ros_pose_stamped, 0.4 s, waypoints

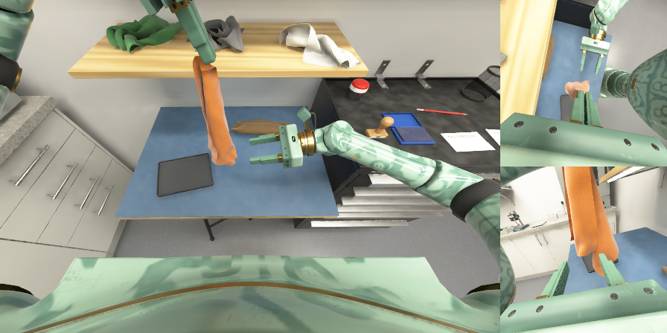R 408 -12 1013, -1 98 -22, 100 1 -1, 56. L 432 70 1246, 0 -31 -95, -100 0 0, 2. Base. Head 0 58. Camera 128 0 1380, 53 0 -85, 0 -100 0
right_pose: {position: {x: 0.4083, y: -0.0119, z: 1.0129}, orientation: {x: -0.551, y: -0.553, z: -0.437, w: 0.446}}
right_gripper: {position: 0.0560}
left_pose: {position: {x: 0.4324, y: 0.0705, z: 1.2459}, orientation: {x: 0.698, y: -0.698, z: 0.111, w: 0.112}}
left_gripper: {position: 0.0019}
base: {forward: 0.0000, left: 0.0000, turn_left: 0.000}
head: {pan: -0.001, tilt: 1.013}

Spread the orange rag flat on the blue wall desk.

right_pose: {position: {x: 0.4146, y: -0.0005, z: 1.0120}, orientation: {x: -0.549, y: -0.547, z: -0.443, w: 0.450}}
left_pose: {position: {x: 0.4323, y: 0.0704, z: 1.2459}, orientation: {x: 0.698, y: -0.698, z: 0.111, w: 0.112}}
left_gripper: {position: 0.0000}
base: {forward: -0.0001, left: 0.0000, turn_left: 0.000}
